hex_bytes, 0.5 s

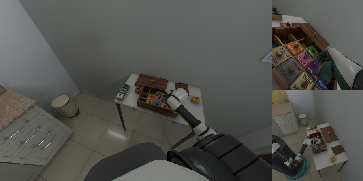R 248 614 472, -3 100 7, 3 -7 100, 22, tips 15 27 124, 24 65 125, 6 65 125, -10 41 60, -22 40 55. Base. Camera 699, 0 74 68, 100 0 0

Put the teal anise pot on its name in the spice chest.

D549CE6FA82A8A76A5C3780080080080080080080080080080180382E7F880780E800800800
